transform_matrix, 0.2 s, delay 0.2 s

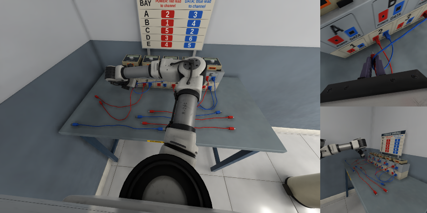R 801 227 84, 61 -18 -77, -28 -96 1, 12. Base. Head 5 50. Camera 247 6 544, 64 6 -76, 9 -100 0
matrix: 0.743 -0.276 0.610 0.801 -0.208 -0.961 -0.181 0.227 0.636 0.008 -0.772 0.084; gripper: 0.012
base: 0.000 0.000 0.000
head: 0.088 0.871

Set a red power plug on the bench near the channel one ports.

matrix: 0.768 -0.030 0.640 0.833 -0.023 -1.000 -0.020 0.286 0.640 0.001 -0.768 0.056; gripper: 0.000
base: 0.000 -0.001 -0.004
